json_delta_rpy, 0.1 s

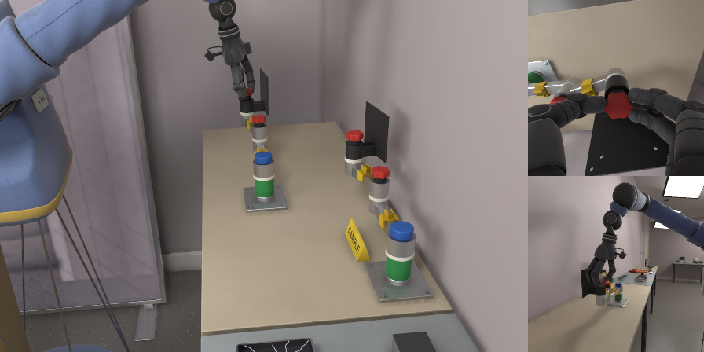R 682 216 208, 20 -3 -98, 27 96 2, 29, tips 0 -25 156, 15 26 160, -15 28 160. Base. Camera 446 -1354 712, 16 88 -44, 98 -19 -3

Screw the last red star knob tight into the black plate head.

{"arm": {"position": {"x": 0.5, "y": 0.6, "z": 0.0}, "rotation": {"roll": -1.4, "pitch": 0.7, "yaw": 6.4}, "grip": 0.23, "thumb": {"thumb_x": 0.0, "thumb_y": -1.9, "thumb_z": -1.0}, "index": {"index_x": 0.0, "index_y": 1.7, "index_z": -0.7}, "middle": {"middle_x": 0.0, "middle_y": 1.9, "middle_z": -0.7}}}
